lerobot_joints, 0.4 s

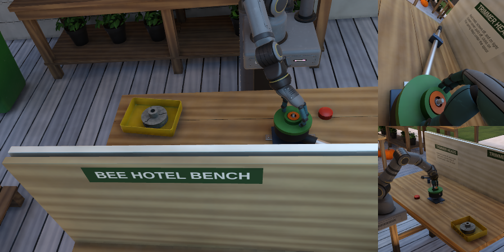R joints 47 33 49 111 9 21 -57, 511 48 107, 0 0 -100, 75 66 0, 64, tips 13 1 104, 19 78 106, 4 78 105. Torso joints 557. Base. Camera 1263 -109 918, -65 -16 -74, -9 99 -13
{"j1.pos": 46.6, "j2.pos": 32.5, "j3.pos": 48.9, "j4.pos": 110.6, "j5.pos": 9.2, "j6.pos": 21.2, "j7.pos": -57.0, "grip.pos": 79, "thumb_x.pos": 12.9, "thumb_y.pos": 1.3, "thumb_z.pos": 104.3, "index_x.pos": 18.5, "index_y.pos": 77.7, "index_z.pos": 105.5, "middle_x.pos": 3.7, "middle_y.pos": 77.8, "middle_z.pos": 105.5, "t1.pos": 557.1, "forward.pos": 0.0, "left.pos": 0.0, "turn_left.pos": 0.0}

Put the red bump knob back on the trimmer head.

{"j1.pos": 47.6, "j2.pos": 30.3, "j3.pos": 50.1, "j4.pos": 110.1, "j5.pos": 10.0, "j6.pos": 23.5, "j7.pos": -56.4, "grip.pos": 79, "thumb_x.pos": 12.9, "thumb_y.pos": 1.0, "thumb_z.pos": 104.3, "index_x.pos": 17.8, "index_y.pos": 78.0, "index_z.pos": 105.5, "middle_x.pos": 3.7, "middle_y.pos": 76.8, "middle_z.pos": 105.5, "t1.pos": 557.1, "forward.pos": 0.0, "left.pos": -0.1, "turn_left.pos": 0.0}
